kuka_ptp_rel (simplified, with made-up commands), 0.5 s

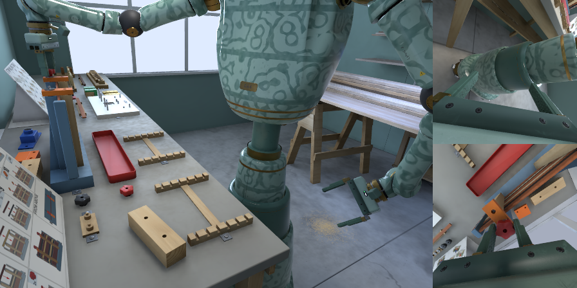R joints 50 50 -12 52 88 -129 -109, 460 -606 1103, 0 -1 -100, 73 69 0, 37. L joints 1 46 -111 58 -112 -62 38, -7 276 739, 30 -72 -62, -45 -68 58, 110. Torso joints 500. Base. Camera 814 428 1258, -72 -58 -39, -64 77 4

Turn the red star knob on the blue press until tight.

R: PTP_REL {A1 -0.02, A2 -0.25, A3 0.48, A4 -0.06, A5 -0.36, A6 -0.31, A7 56.06}
R: GRIP(0.3)
L: PTP_REL {A1 -0.04, A2 0.00, A3 0.02, A4 0.02, A5 0.03, A6 0.00, A7 -0.07}
